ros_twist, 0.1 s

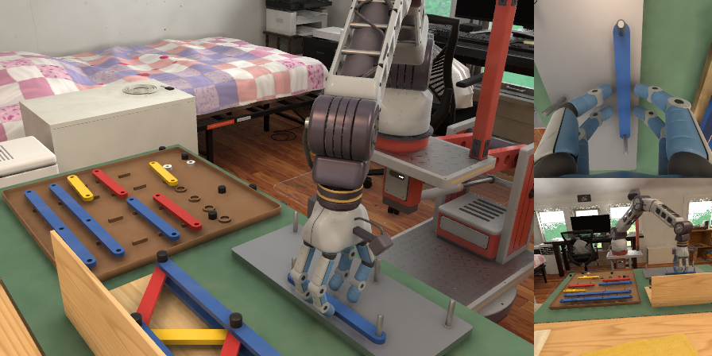R 913 370 37, 0 0 -100, 100 -1 0, 31, tips 18 -23 147, 18 24 147, -18 23 147, -18 -23 146. Base. Camera 1381 802 508, -57 -71 -42, -78 62 1

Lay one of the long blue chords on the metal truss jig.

twist: {linear: {x: 0.011, y: -0.029, z: 0.107}, angular: {x: 0.00, y: 0.00, z: 0.00}}
gripper: {position: 0.030}
thumb: {thumb_x: 0.000, thumb_y: 0.000, thumb_z: 0.000}
index: {index_x: 0.000, index_y: 0.000, index_z: 0.000}
middle: {middle_x: 0.000, middle_y: 0.000, middle_z: 0.000}
ring: {ring_x: 0.000, ring_y: 0.000, ring_z: 0.000}
cmd_vel: {linear: {x: 0.000, y: 0.000}, angular: {z: 0.00}}
